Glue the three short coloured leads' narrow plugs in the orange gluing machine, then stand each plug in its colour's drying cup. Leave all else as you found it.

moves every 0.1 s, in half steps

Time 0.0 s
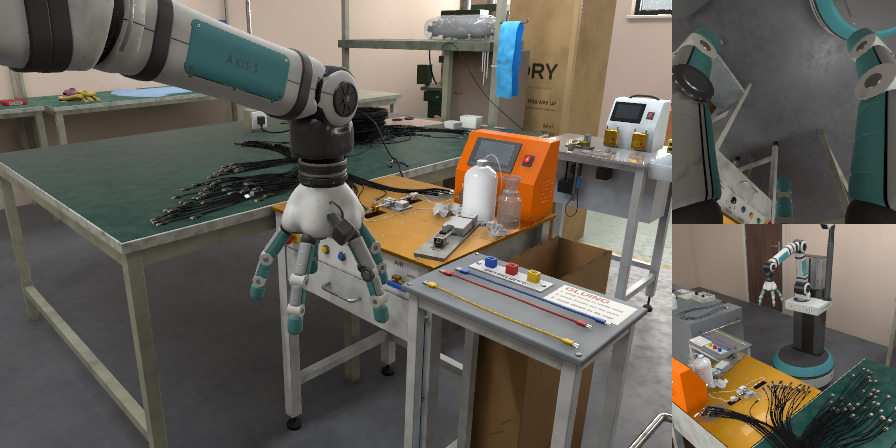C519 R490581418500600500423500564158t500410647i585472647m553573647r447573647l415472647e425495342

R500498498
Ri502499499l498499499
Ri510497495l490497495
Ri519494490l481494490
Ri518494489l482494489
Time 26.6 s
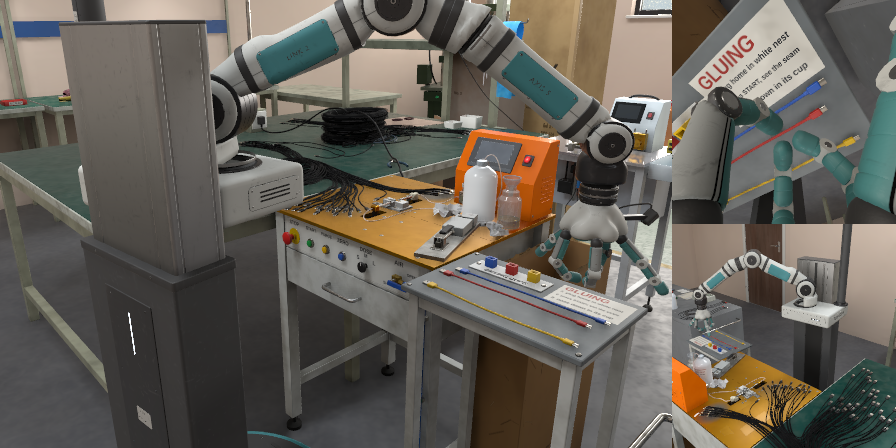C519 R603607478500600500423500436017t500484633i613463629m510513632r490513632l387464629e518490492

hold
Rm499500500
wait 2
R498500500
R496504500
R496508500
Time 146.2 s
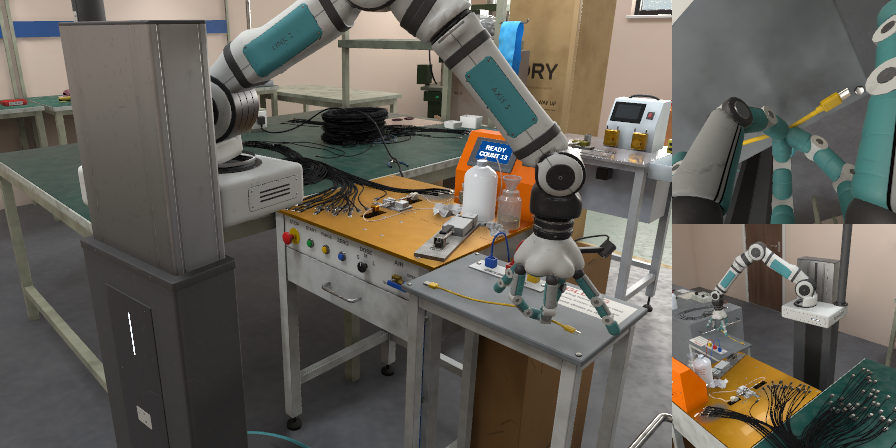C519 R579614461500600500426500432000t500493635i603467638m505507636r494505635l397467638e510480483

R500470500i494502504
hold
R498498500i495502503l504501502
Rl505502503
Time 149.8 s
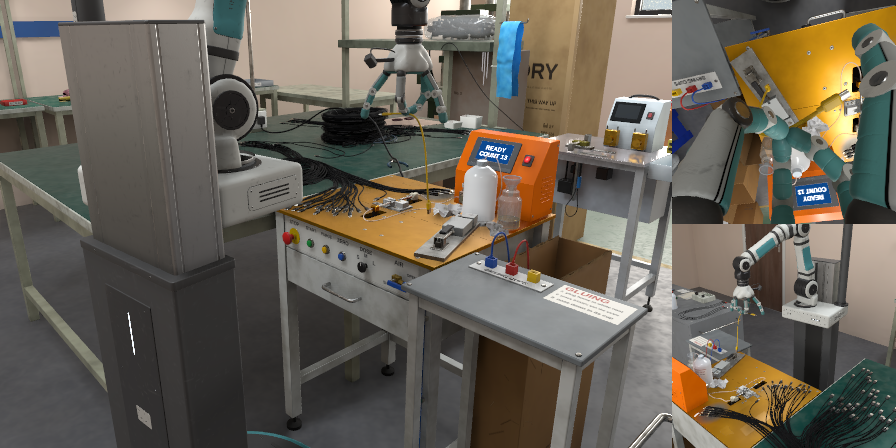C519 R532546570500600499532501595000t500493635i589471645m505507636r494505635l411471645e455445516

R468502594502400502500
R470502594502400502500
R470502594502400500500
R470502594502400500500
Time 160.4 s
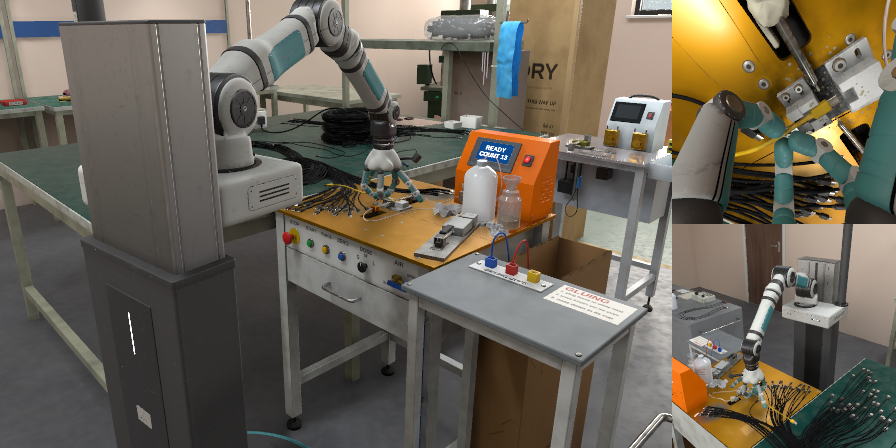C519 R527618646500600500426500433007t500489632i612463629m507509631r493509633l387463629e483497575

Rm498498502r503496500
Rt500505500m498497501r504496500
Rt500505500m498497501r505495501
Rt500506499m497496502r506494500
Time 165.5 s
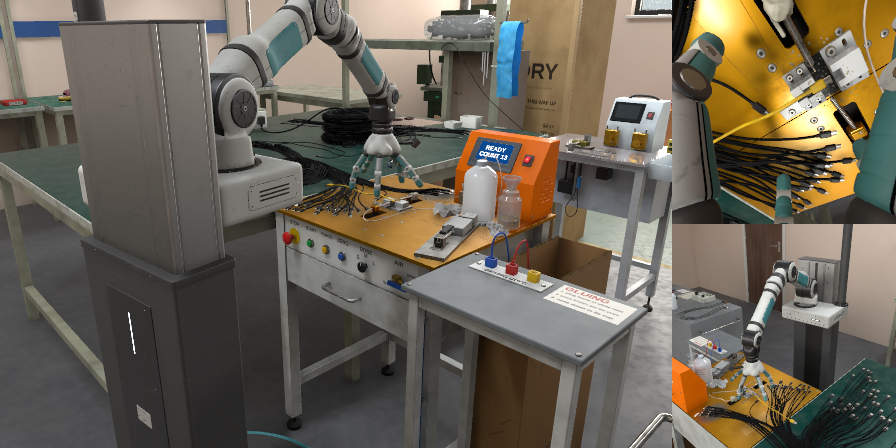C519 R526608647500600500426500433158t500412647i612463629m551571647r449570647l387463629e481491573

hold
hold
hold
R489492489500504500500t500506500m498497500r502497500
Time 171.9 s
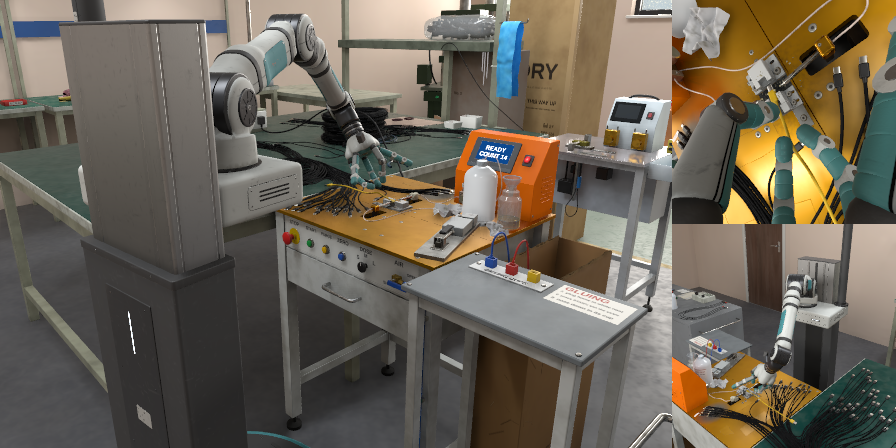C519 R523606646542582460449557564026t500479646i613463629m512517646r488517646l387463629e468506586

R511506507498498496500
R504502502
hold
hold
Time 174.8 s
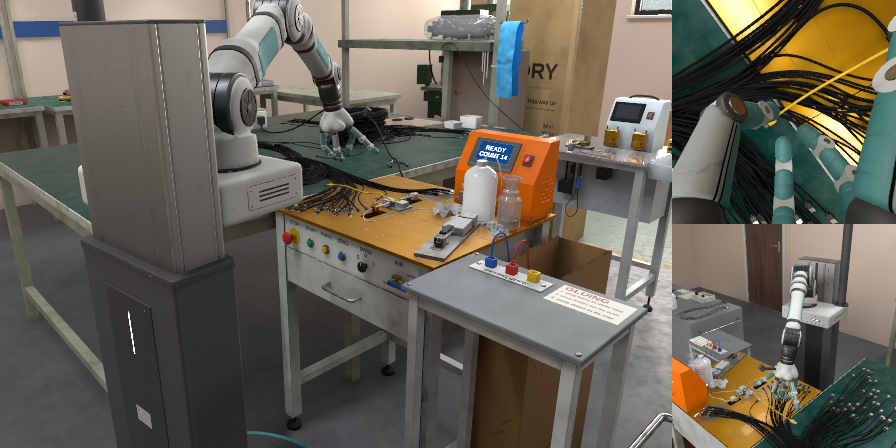C519 R498594685518597516427524436026t500479646i613463629m512517646r488517646l387463629e462494583

R505502489t500504500m498497500r503497500
R512506481496498504500t500504500r503496500
R523512467495498507500t500502499m499498499r501498499l501500501
R532516456493500509500t500501500m500499500r500499500l500501500
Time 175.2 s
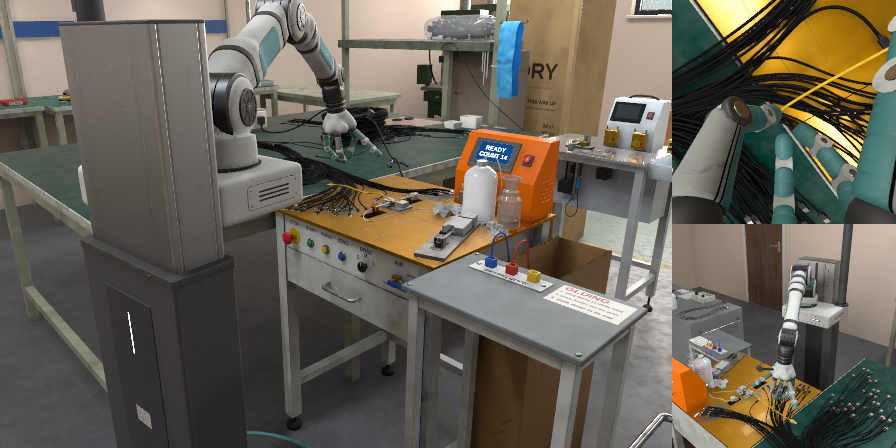C519 R500596681515598514427521434018t500483646i613463629m510514646r490514646l387463629e464494582

R539522446491500511500t500501500r500499500l500501500
R540528443489500513500t500504499i499501501m498497499r502497499l502501502
R539532448491500511500t500500501i500500499m499500500r501500500l500499500
R533534454493500507500t500501500i500500499m499500500r501500500
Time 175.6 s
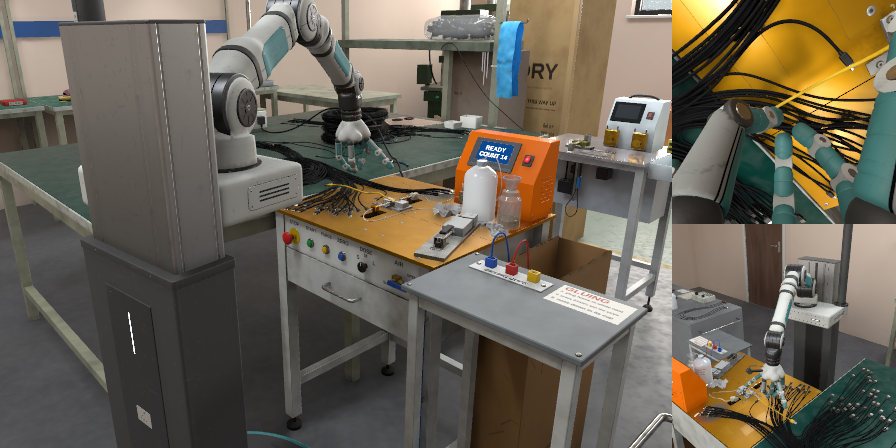C519 R509602670507599507426510434015t500485646i612464630m510513646r491512646l388464630e471494580

R524532465496500504500t500499501i501499499m500500501r500501501
R518528476
R510520485t500499500
R507512489
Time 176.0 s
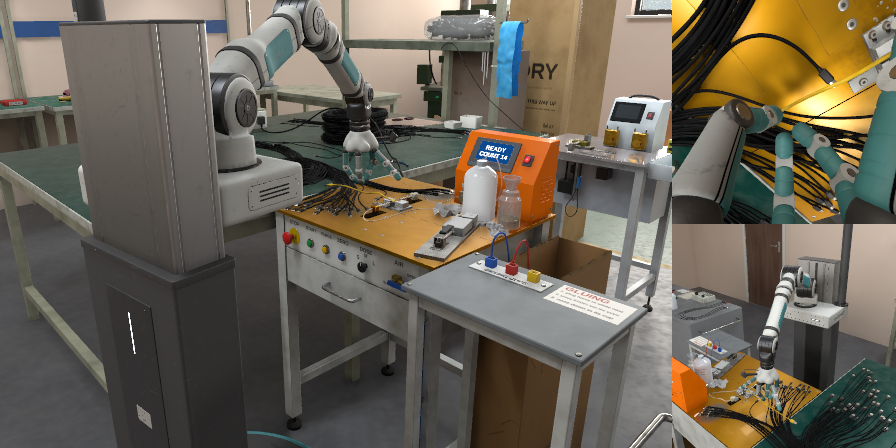C519 R513608665505600505426507433016t500484647i613463629m510513647r491513647l388463629e474496580

R503504494
hold
hold
hold
R502504496
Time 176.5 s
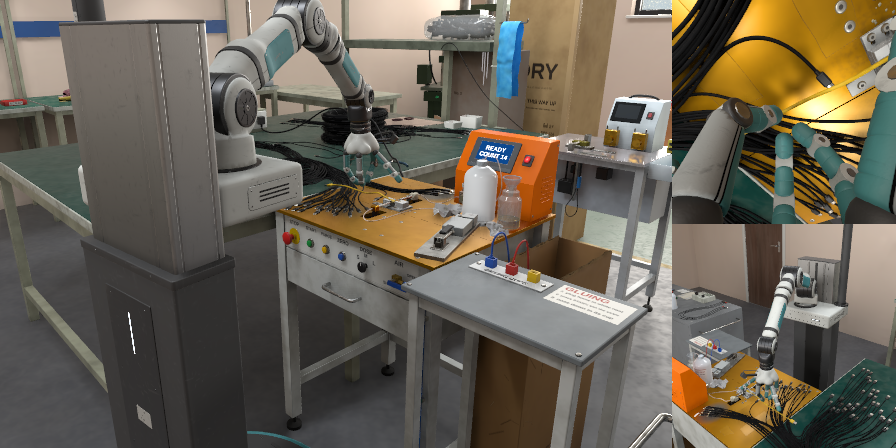C519 R513609664505600505426507433016t500484646i613463629m510513647r491513647l388463629e474496580

R503512492
R507520489498500500500
R507524489
R503522492
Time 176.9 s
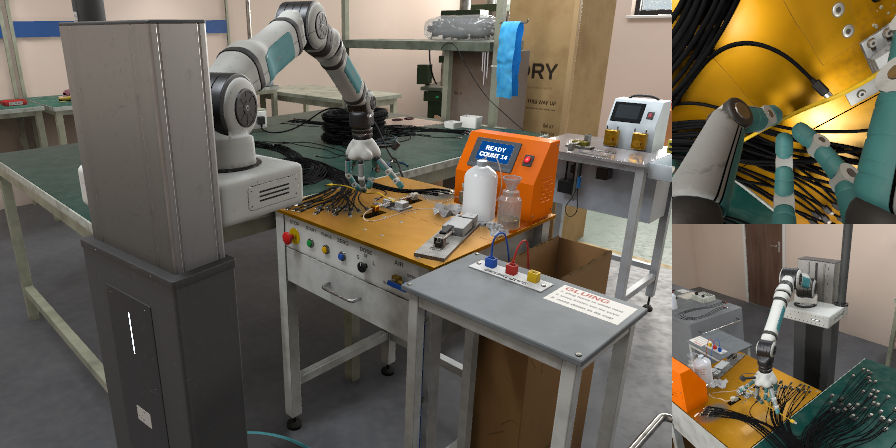C519 R514614663505600504426507433016t500484646i613463629m510513647r491513647l388463629e475498580

R502518496
R500512498
R500508498
hold
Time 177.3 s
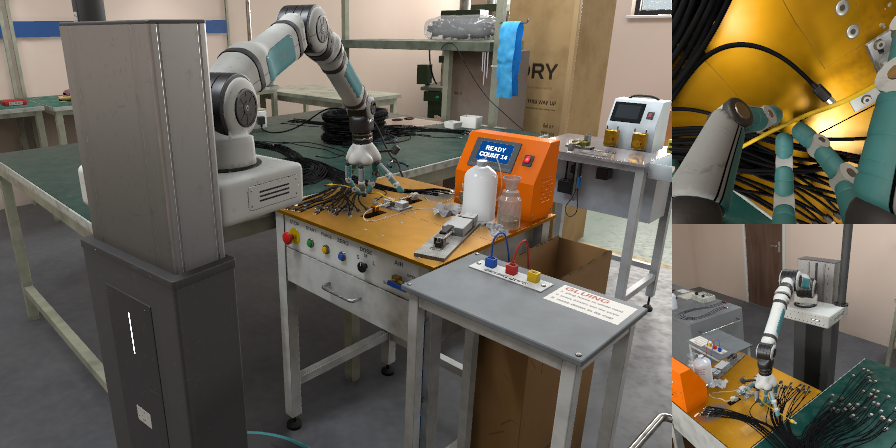C519 R514617663505600504426507433016t500484646i613463629m510513647r491513647l388463629e475500581

hold
Rt500501500m499499500r501498500
Rt500505500m497496500r503496500
Rr503495500
Rt500505500m497495500r503495500
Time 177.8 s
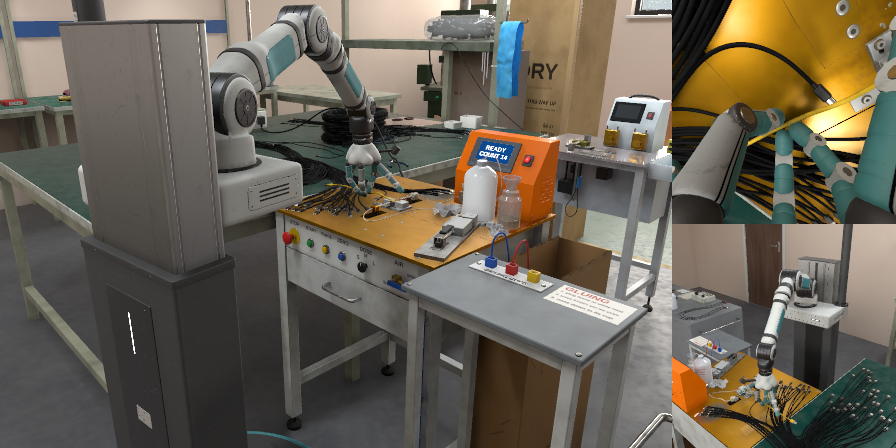C519 R514617663505600504426507433008t500488646i613463629m508510647r493510647l388463629e475500581

Rt500505500m496495499r503495499
Rt500505500m496495500r505494501
Rt500505500m495494501r505494501
Rt500507499m494494500r506493499
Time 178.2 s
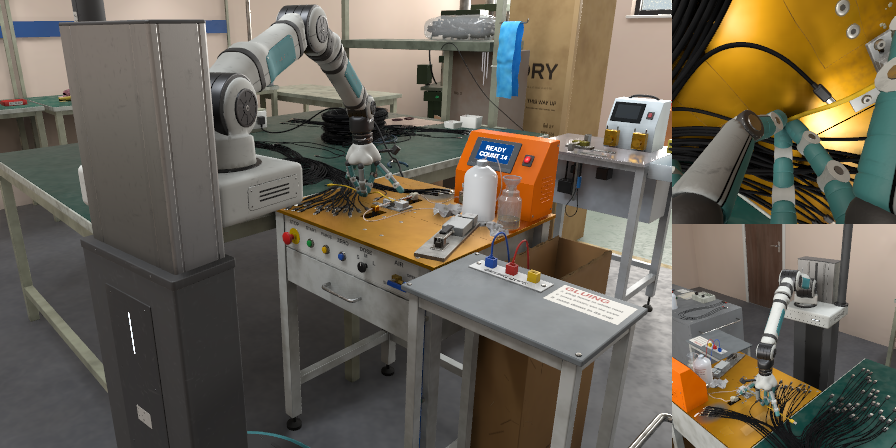C519 R514617663505600504426507433001t500491648i613463629m506507650r494506651l388463629e475500581

Rt500508499m494493498r506493497
Rt500508499r505494497
Rt500508495i498501502m494494496r506493496l501501501
Rt500509494i495502505m493492495r508491495l504502503
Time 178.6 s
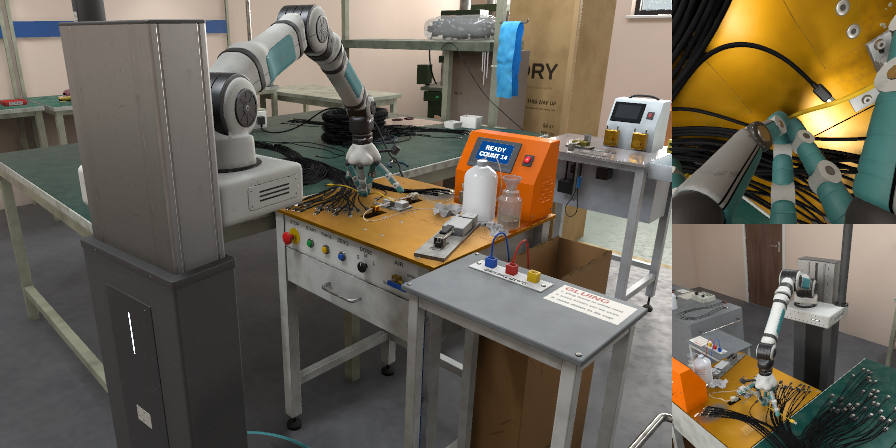C519 R514617663505600504426507433000t500494649i612463630m506505651r494505651l389464630e475500581

Ri494502505l505502505
Ri494502505l506502505
Ri496502504l506502505
R500498498i495502504l505502504
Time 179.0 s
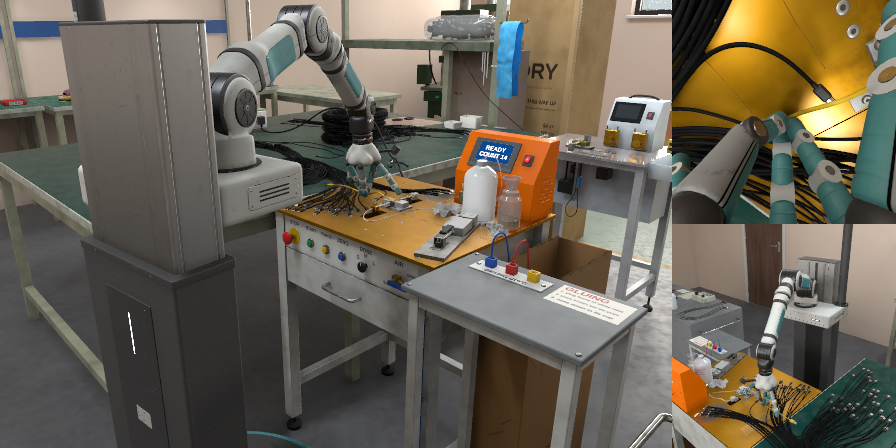C519 R514617663505600504426507433000t500493649i605466636m506505650r494504650l395466636e475500581

R498498500l505501503
R496498500i498501502
R496498502i498500501l503501502
R496498502i499500500l503501502
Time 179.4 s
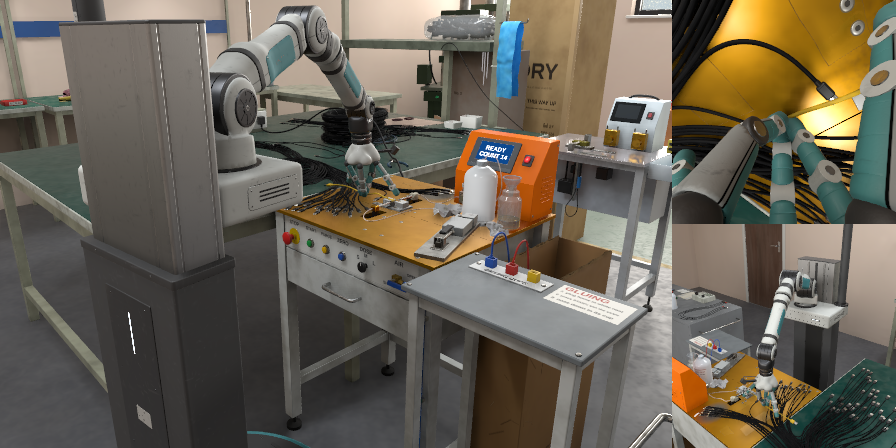C519 R514617664505600504426507433000t500493649i601467639m506505650r494504650l400467639e475501581

R496498502i500500499
Ri498501501
R498496500i497501502
hold
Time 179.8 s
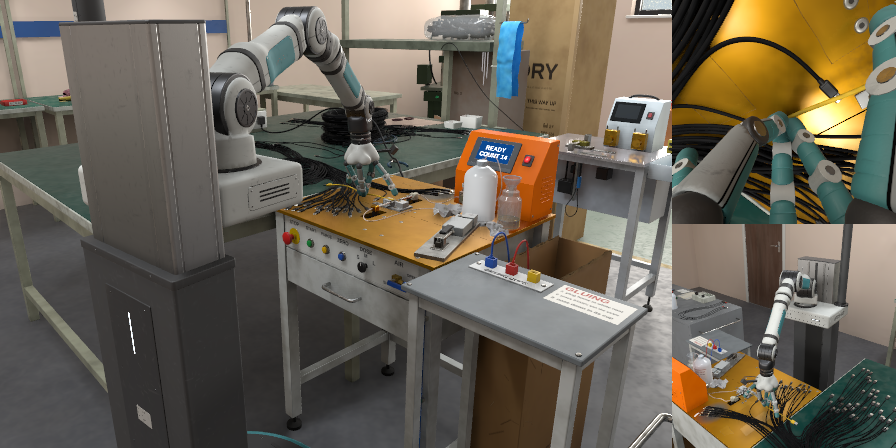C519 R513617664505600504426507433000t500493649i599468640m506505651r495504650l402468640e475501582

hold
hold
Rt500507496i501500500m493494497r506495497l499500499
Rt500500497i507498495m497500498r502500498l493498495
Rt500493498i512496491m503508499r497507499l488496491
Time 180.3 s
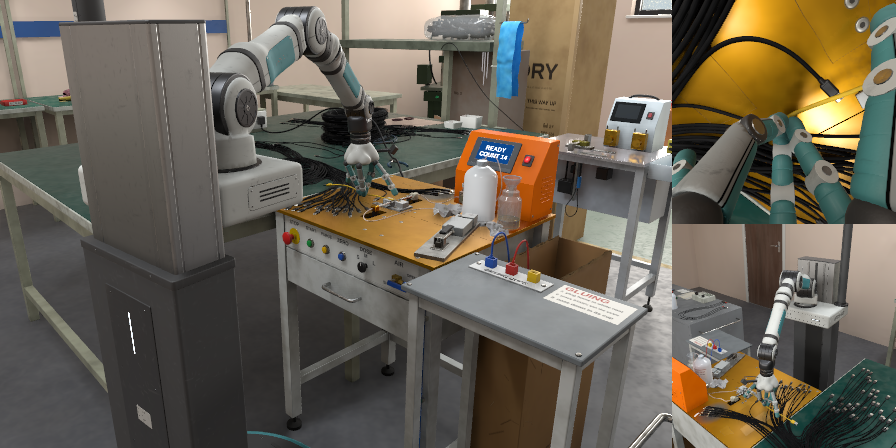C519 R513617664505600504426507433000t500493647i602467638m506504650r494504650l398467638e475501582

Rt500490499i511496491m503508496r497508496l487496490
Ri508497493m502507497r497509497
Rm503507498r498506498
Rm502503499
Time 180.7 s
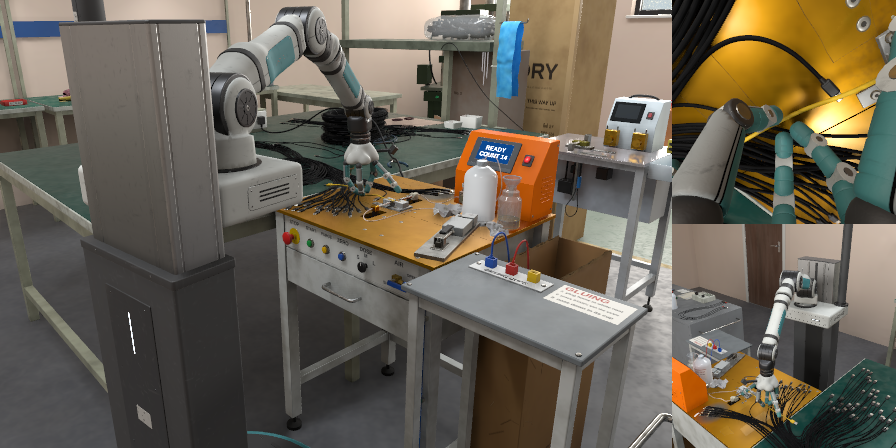C519 R513617664505600504426507433015t500484646i612463630m509512647r491513646l388464630e475501582

Ri501500499r499501500
hold
hold
R500496498
R500492498
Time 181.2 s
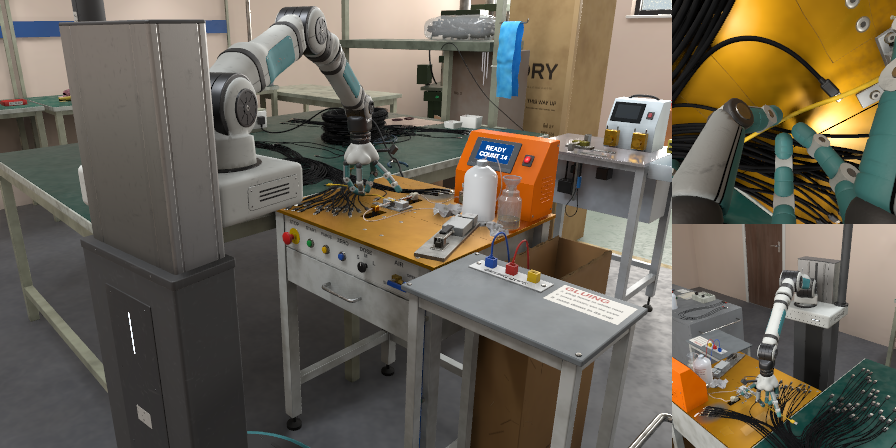C519 R513617664505600504426507433016t500484646i612463629m510513646r490513646l388464629e475501582

R502482496
R502472496
R505466491
R510462483502500498500
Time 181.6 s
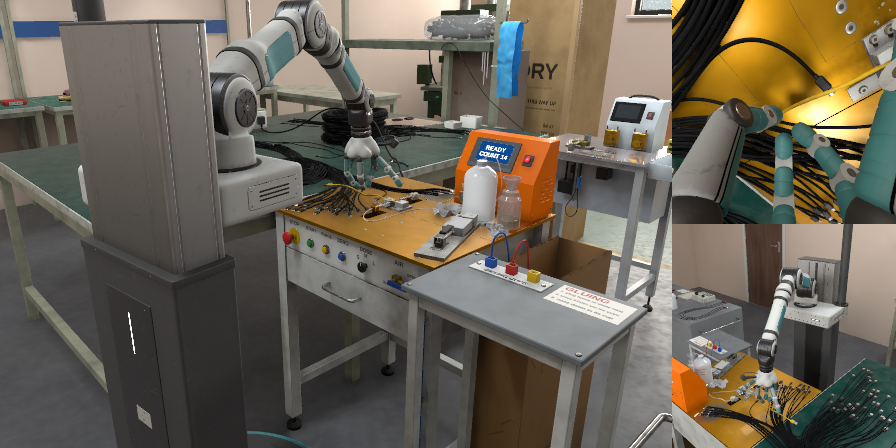C519 R514611663505600505426507433016t500484646i612463629m510513646r490513646l388464629e474498580

R519464470506500495500
R528470459509500491500
R531482452511502487500
R533494450512502485500
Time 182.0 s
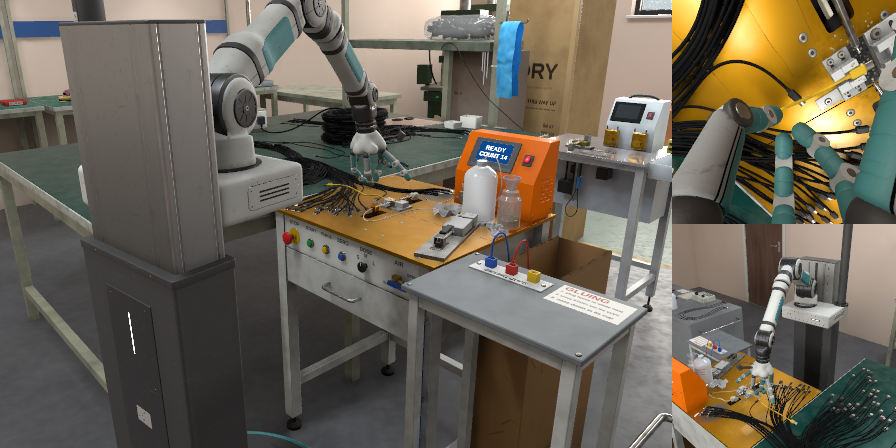C519 R520606655513598512426517435016t500484646i612463629m510513646r490513646l388464629e475487574

R527502455513500487500
R519502468509500491500
R510498481505500493500
hold
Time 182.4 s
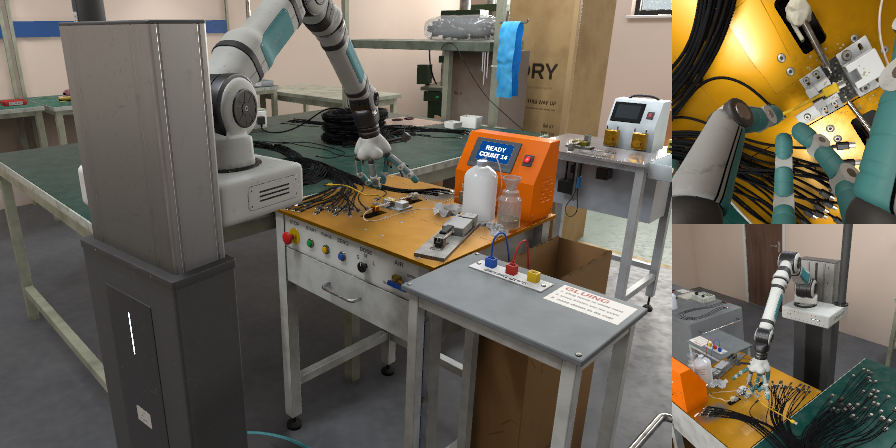C519 R524607650519597517428526436016t500484646i612464629m510513646r490513646l388464629e475481570

hold
hold
R495494492498502504500t500496500m502503500r498503500
R490490485495504507500t500495500m503505500r497504500
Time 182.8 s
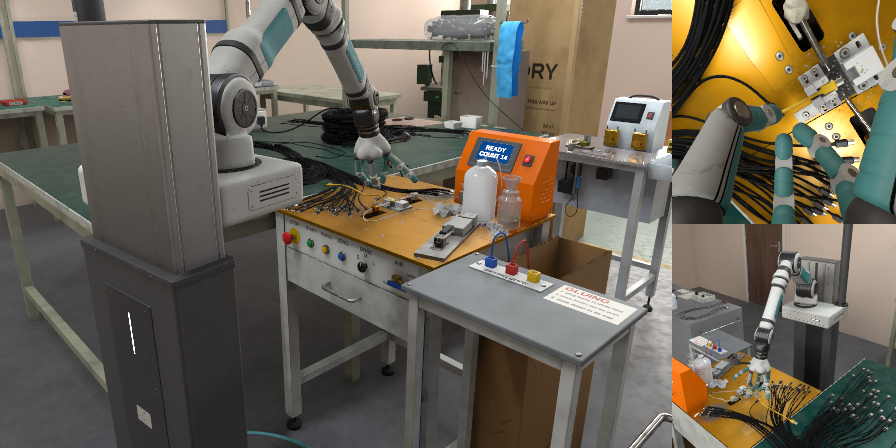C519 R523606649518597516427524436019t500482646i612464629m510514646r490514646l388464629e475481569

R483484476491510511500
R476480464488514517500
R463476452486520520500
R450476443486524520500
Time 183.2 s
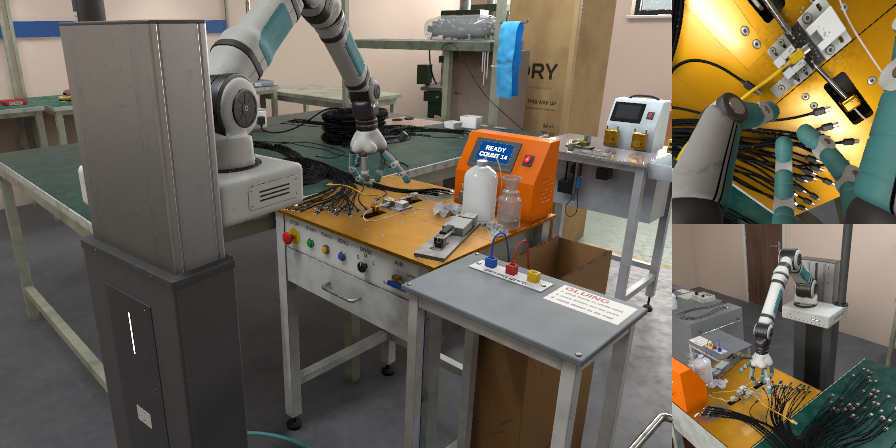C519 R517603641508600506418510444026t500479646i612464629m513517646r488517646l388464629e474477567

R433480433490528517500
R420486428493532513500
R405492421495536509500
R397496416496540504500
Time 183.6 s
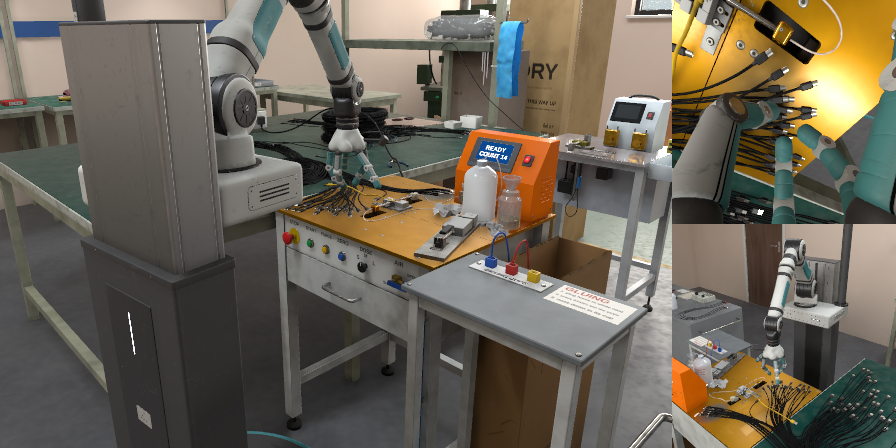C519 R498600625500600500406500466026t500479646i612464629m513517646r488517646l388464629e468467560

R392500415498542502500
R391500415500542502500
R391500415500540502500
R392502415500540500500
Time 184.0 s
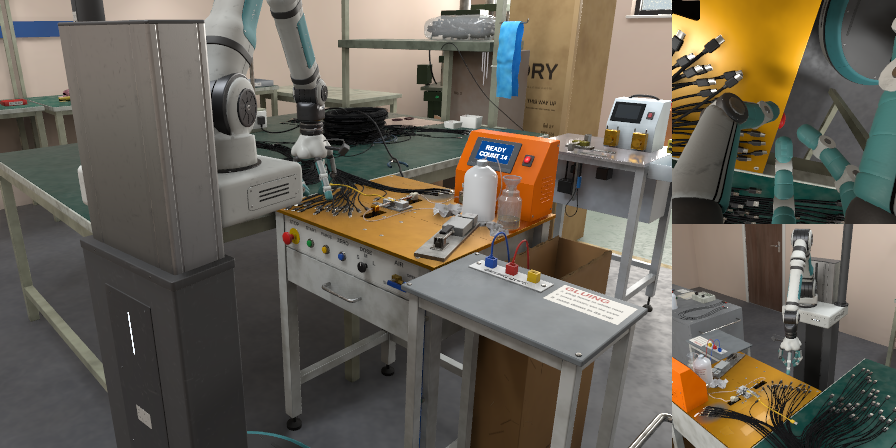C519 R475601607500600501400500497026t500479646i612464629m513517646r488517646l388464629e457457550

R397510416498540500500
R401522420498540502500
R412544429500536502500
R425564437500534502500
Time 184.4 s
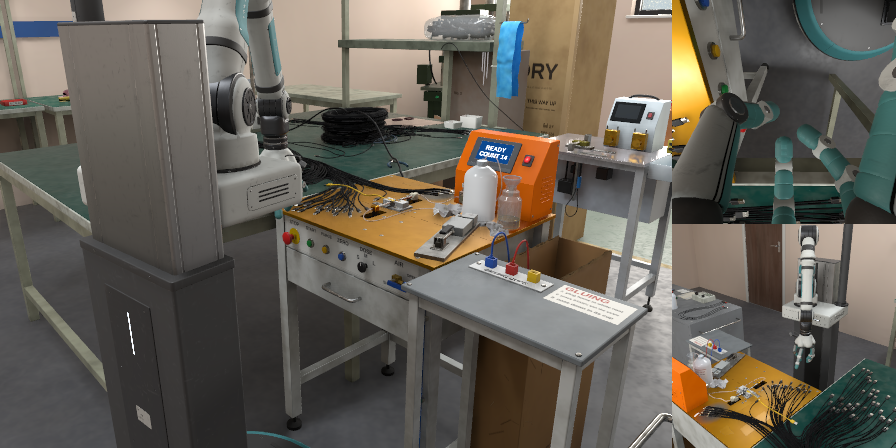C519 R455608591501600501403500524026t500479646i612464629m513517646r488517646l388464629e448453545

R445590452500528502500
R462606468500522502500
R482612484500514500500
R498606496500508500500
